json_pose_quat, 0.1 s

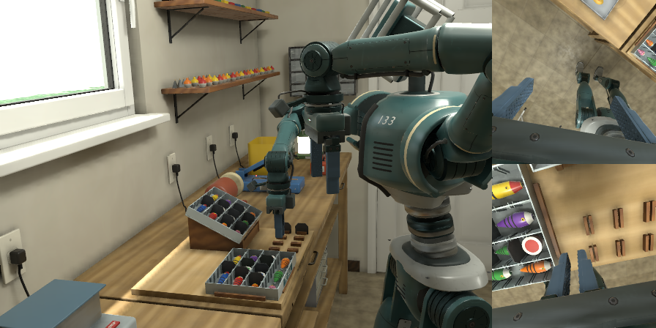R 328 -227 90, 0 1 -100, -36 -93 -1, 12. L 314 274 375, 0 0 -100, 0 -100 0, 110. Base. Camera 517 1135 603, -7 -97 -22, -100 8 -5
{"right": {"position": [0.328, -0.227, 0.090], "rotation": [0.004, -0.983, 0.184, 0.000], "gripper": 0.012}, "left": {"position": [0.314, 0.274, 0.375], "rotation": [0.001, 1.000, 0.000, 0.000], "gripper": 0.110}, "base": [0.000, 0.000, 0.000]}

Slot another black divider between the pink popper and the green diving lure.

{"right": {"position": [0.298, -0.279, 0.090], "rotation": [0.000, -0.984, 0.180, 0.002]}}
